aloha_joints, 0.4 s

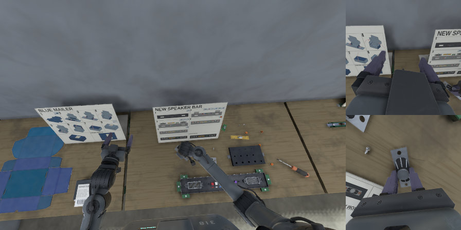R joints -5 12 -35 89 -29 -76 23, 295 -78 27, 1 0 -100, -67 75 0, 33. L joints -45 12 0 138 0 -30 0, 371 252 312, 89 -6 -46, -15 -98 -15, 94. Torso joints 637. Base. Head -4 68. Camera 217 -4 945, 38 -3 -93, -7 -100 0
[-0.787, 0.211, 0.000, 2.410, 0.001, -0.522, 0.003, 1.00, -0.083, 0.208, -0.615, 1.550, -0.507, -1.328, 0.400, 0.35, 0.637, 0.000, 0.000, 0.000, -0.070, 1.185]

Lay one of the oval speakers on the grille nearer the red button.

[-0.787, 0.211, 0.001, 2.410, 0.001, -0.522, 0.003, 1.00, -0.103, 0.197, -0.583, 1.593, -0.530, -1.367, 0.396, 0.29, 0.637, 0.000, 0.000, 0.000, -0.069, 1.185]
